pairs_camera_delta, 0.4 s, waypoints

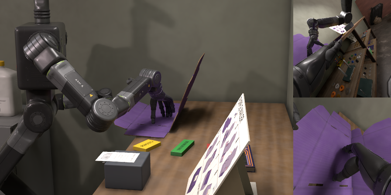R 54 86 1985, 4 97 23, 44 -23 87, 96, tips 15 -11 123, 21 106 124, 4 106 125, -13 107 121, -28 104 102. L -146 140 2094, 20 92 -33, -27 37 89, 28, tips 55 -104 74, 27 -143 97, 4 -151 106, -18 -143 100, -40 -121 87. Base. Camera 1398, -2 -97 -22

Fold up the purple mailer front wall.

R: position x=-1 y=+10 z=+0 rotation rx=-0.9 ry=-0.1 rz=+1.0 thumb thumb_x=+0 thumb_y=+4 thumb_z=+1 index index_x=+0 index_y=+0 index_z=+0 middle middle_x=-1 middle_y=+2 middle_z=+1 ring ring_x=+0 ring_y=+1 ring_z=+0 little little_x=+0 little_y=+1 little_z=-1 | L: position x=+29 y=-58 z=-8 rotation rx=+10.8 ry=-1.0 rz=+3.4 grip=+1 thumb thumb_x=+1 thumb_y=+0 thumb_z=+0 index index_x=+0 index_y=+0 index_z=+0 middle middle_x=+0 middle_y=-3 middle_z=-5 ring ring_x=-1 ring_y=-2 ring_z=-3 little little_x=+0 little_y=-2 little_z=-2 | base forward=+0 left=+0 turn_left=+0.0
